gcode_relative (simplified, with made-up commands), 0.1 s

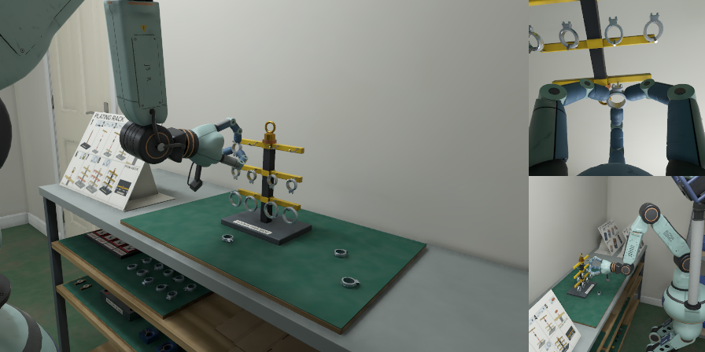R 547 139 227, 99 0 -14, 8 82 56, 23, tips 0 -19 131, 17 10 131, -17 10 130. Base. Camera -63 -444 356, 75 62 -23, 64 -77 4

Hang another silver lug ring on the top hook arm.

G91 G1 X4.8 Y1.1 Z1.8 A-0.8 B-0.9 C-0.2 S7.9
